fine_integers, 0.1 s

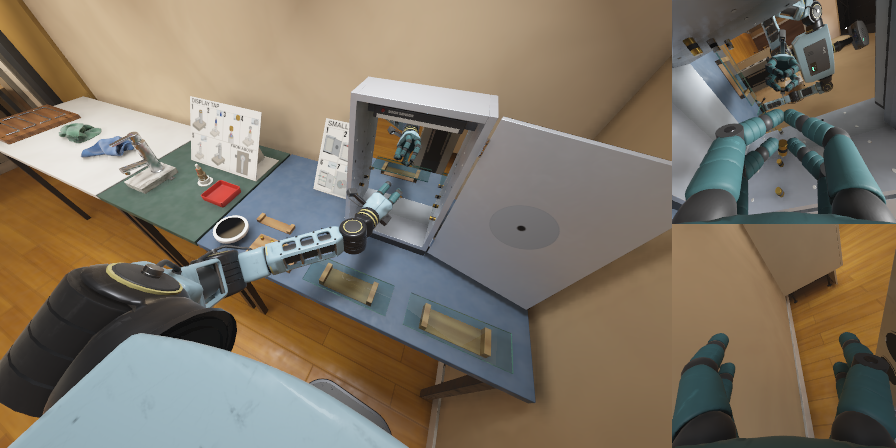R -76 -239 616, -89 -22 -40, -1 89 -46, 112, tips 19 -66 131, 19 66 131, -19 66 131, -19 -66 131. L 648 154 1035, 100 -7 -5, 2 -40 92, 0, tips 19 6 130, 19 -7 130, -19 -13 132, -19 11 132. Base. Camera 119 39 1479, 56 33 -76, 50 -87 0
-7599,-23891,61617,-2872,-19985,4955,11170,1857,-6585,13115,1857,6572,13120,-1857,6573,13120,-1857,-6570,13121,64755,15406,103462,15708,9545,14254,0,1865,633,13018,1857,-698,13032,-1857,-1321,13170,-1857,1087,13176,0,0,0

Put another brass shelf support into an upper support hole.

-7608,-23868,61617,-2876,-19999,4957,11170,1857,-6583,13116,1857,6567,13122,-1857,6567,13122,-1857,-6567,13123,69135,10936,106951,14049,10562,12793,0,1865,490,12954,1857,-414,12868,-1857,-610,12937,-1857,396,12935,-1,2,1
